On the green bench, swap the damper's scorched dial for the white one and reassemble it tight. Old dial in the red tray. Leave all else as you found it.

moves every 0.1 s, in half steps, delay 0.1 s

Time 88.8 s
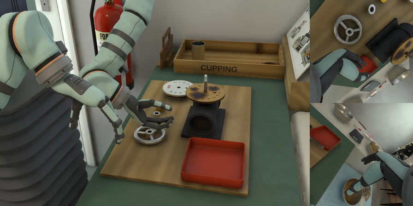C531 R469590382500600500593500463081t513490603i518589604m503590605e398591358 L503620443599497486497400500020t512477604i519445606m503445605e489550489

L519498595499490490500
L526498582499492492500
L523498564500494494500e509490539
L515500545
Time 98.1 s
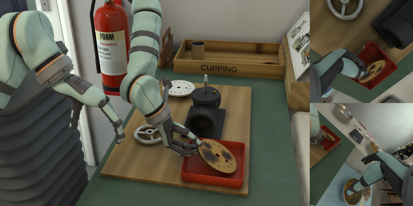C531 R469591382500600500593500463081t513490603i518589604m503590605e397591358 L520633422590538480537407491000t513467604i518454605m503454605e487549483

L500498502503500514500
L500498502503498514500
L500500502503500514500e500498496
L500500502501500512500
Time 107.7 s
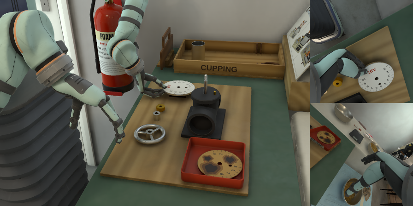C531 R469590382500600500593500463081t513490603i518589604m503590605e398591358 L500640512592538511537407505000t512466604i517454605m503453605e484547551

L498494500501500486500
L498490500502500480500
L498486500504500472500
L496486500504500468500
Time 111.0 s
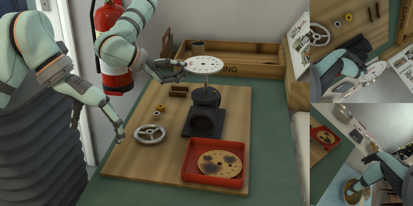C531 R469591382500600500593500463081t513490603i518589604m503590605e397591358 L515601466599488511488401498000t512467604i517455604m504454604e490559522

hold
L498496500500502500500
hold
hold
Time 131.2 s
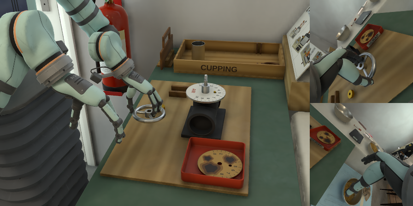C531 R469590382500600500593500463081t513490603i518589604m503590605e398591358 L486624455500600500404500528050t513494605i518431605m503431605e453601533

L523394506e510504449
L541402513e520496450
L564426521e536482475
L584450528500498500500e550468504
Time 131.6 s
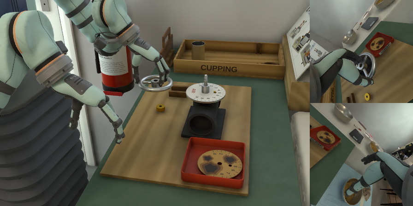C531 R469591382500600500593500463081t513490603i518589604m503590605e398591358 L496601457500600500404500527050t513494605i518431605m503431605e458600523

L597474533
L599490535t500478497
L589494531
L574496527
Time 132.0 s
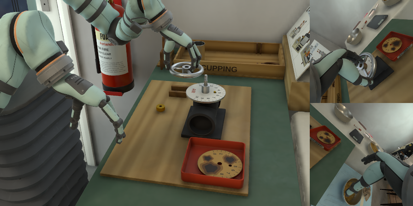C531 R469590382500600500593500463081t513490603i518589604m503590605e398591358 L515598464499600500403499526050t513494605i518431605m503431605e466593527

L552498518
L531496510
L512496505
hold
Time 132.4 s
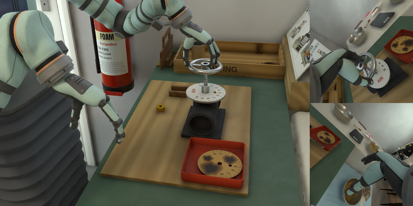C531 R469590382500600500593500463081t513490603i518589604m503590605e398591358 L525598467499600500403499526050t512494605i518431605m503431605e470589530

hold
hold
hold
L498502500502500498500
L498508500504500498500
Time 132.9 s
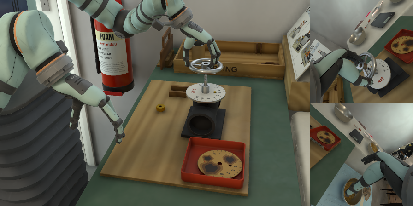C531 R469590382500600500593500463081t513490603i518589604m503590605e398591358 L525598467500600500403500526050t512494605i518431605m503431605e470589531

L498512498504500498500
L498514498504500498500
L498516500
L498516500
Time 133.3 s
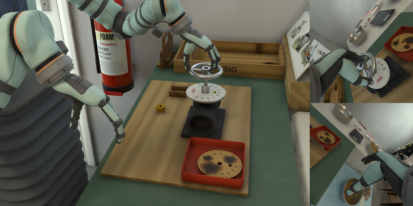C531 R469590382500600500593500463081t513490603i518589604m503590605e398591358 L526602467501600503403501526050t512494605i518431605m503431605e469589531

L498520500
L498522502
L498518502
L496514500
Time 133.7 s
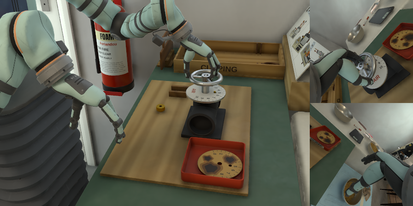C531 R469590382500600500593500463081t513490603i518589604m503590605e398591358 L526608467501600503403501526050t512494605i518431605m503431605e468591532

L496510500
L498506500
L498502500
hold
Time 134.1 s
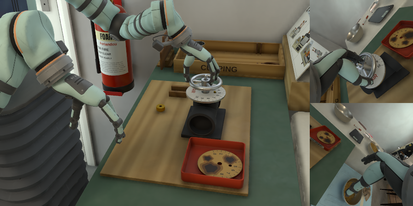C531 R469590382500600500593500463081t513490603i518589604m503590605e398591358 L526611467502600503403501526050t512494605i518431605m503431605e467592532

L498496500
hold
Lt501484499i499510499m501507499
Lt500494500i500503500m500502500
L498494500t500501500i500499500m500499500
L498486500t500501500i500499500m500499500
L498474500t500501500i500498500m500498500
L494458502t500502500i500498500m500498500
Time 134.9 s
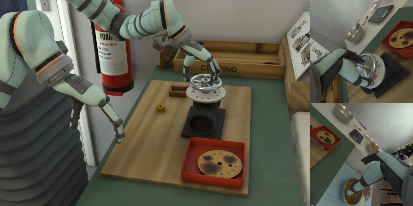C531 R469590382500600500593500463081t513490603i518589604m503590605e398591358 L526610467501600503403501526054t512496605i518430605m503429606e467591532

L487448509t500501500i500496500m500496500
L473458520500498500500t500499500
L456476531
L437490545498498502500t501499500
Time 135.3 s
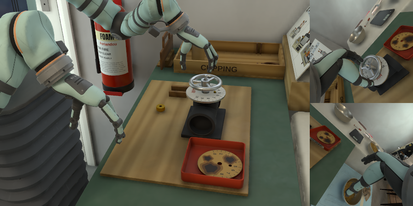C531 R469590382500600500593500463081t513490603i518589604m503590605e398591358 L523601469502600503403501526058t512497605i518426605m503426606e468591532

L424500556e452518556
L422514558498498502500
L428534554498496502500
L441560541
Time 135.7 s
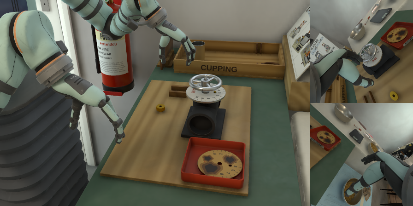C531 R469590382500600500593500463081t513490603i518589604m503590605e398591358 L508601480501600501403501524058t513496605i518426605m503425606e457595544

L458580527m501500500
L475592518500500502500
L487596509
L492586505
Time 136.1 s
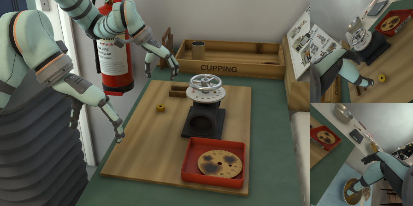C531 R469590382500600500593500463081t513490603i518589604m503590605e398591358 L498621487500600500403500523058t513496605i518426605m504425606e439598555

L494570502
L496546500
L498526500
L498512500
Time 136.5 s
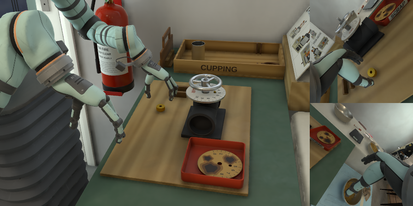C531 R469590382500600500593500463081t513490603i518589604m503590605e398591358 L497635487500600501403500523058t513496605i518426605m504425606e435598556

hold
hold
hold
L498502500t500495500i500505500m500505500
L498510500
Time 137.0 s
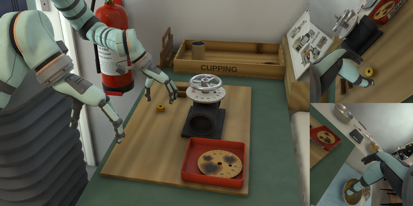C531 R469590382500600500593500463081t513490603i518589604m503590605e398591358 L497636487500600500403500523058t513496605i518426605m504425606e435599556

L498518500m500505500
L498524500t500496500i500505500m500505500e500498502
L496520498t500496500i500505500m500506500
L498512500t500496500i500505500m500506500
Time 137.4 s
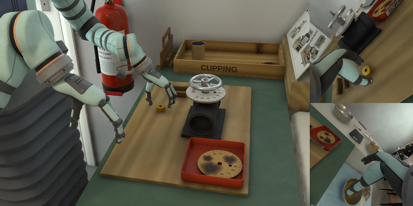C531 R469590382500600500593500463081t513490603i518589604m503590605e398591358 L497641487500600501403500523046t513491605i518432605m504432606e435599556

L498506500t500496500i500505500m500506500
L498500500t500496500i500505500m500506500
Lt500496500i500505500m500506500
Lt500496500i500505500m500506500
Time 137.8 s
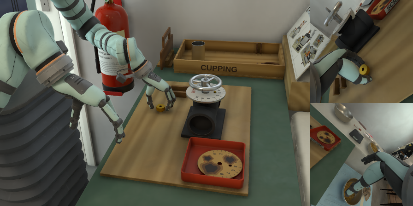C531 R469590382500600500593500463081t513490603i518589604m503590605e398591358 L497643487500600500403500523034t513486605i518438605m504439606e435599556

Lt500496500i500506500m500506500
Lt500495500i500506500m500506500
Lt500495500i500506500m500506499
Lt499500500i500506500m500502499
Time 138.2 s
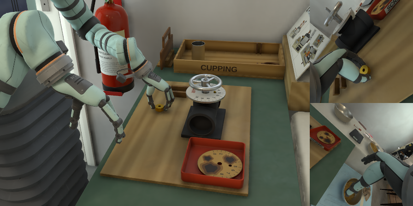C531 R469590382500600500593500463081t513490603i518589604m503590605e398591358 L497643487500600500403500523025t513482605i518444606m504445606e435599556

Lt500498499i500502499m500502499
Lt500492498i500504498m500503498
Lt501486497i499505498m500504499
Lt501488498
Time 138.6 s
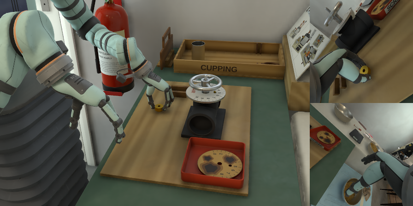C531 R469590382500600500593500463081t513490603i518589604m503590605e398591358 L497643487500600500403500523022t513482604i518447605m504447605e435599556

hold
Lm500505498
hold
L498496500
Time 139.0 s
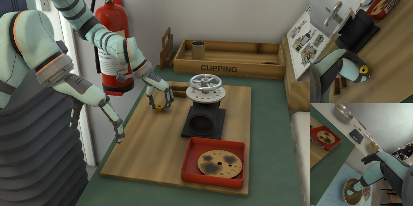C531 R469590382500600500593500463081t513490603i518589604m503590605e398591358 L497643487500600500403500523021t513480604i517446605m503447606e435599556

L498490500
L498482500
L500472500500496498500
L500460500500490498500
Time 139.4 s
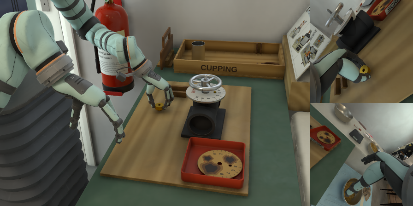C531 R469590382500600500593500463081t513490603i518589604m503590605e398591358 L497641487500600500403500523021t513481604i517446605m503447606e435599556

L500438500500482500500
L500416498500474500500
L502400498500470500500t500489498i500507498e509530435
L504394496500468500500t500487497i500508497m500505498e515534409
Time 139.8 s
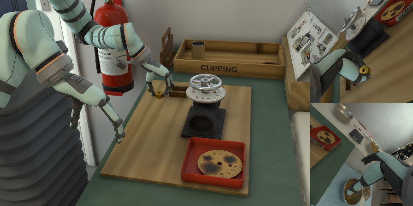C531 R469590382500600500593500463081t513490603i518589604m503590605e398591358 L497626487500600500400500507021t513481604i517446605m503447606e435604546

L510398493502466500500t500486496i500509497m500506498e517536374
L517406487502464500500e519526346
L529422480502462500500e526508346
L540438473502462500500t501486497
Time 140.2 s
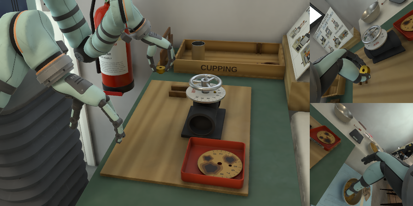C531 R469590382500600500593500463081t513490603i518589604m503590605e398591358 L500607485500600500401500484021t513480604i518447605m503447606e437609524

L551458464502464500500
L561472459500464498500
L571484455500464498500
L575492452500466498500e563456453
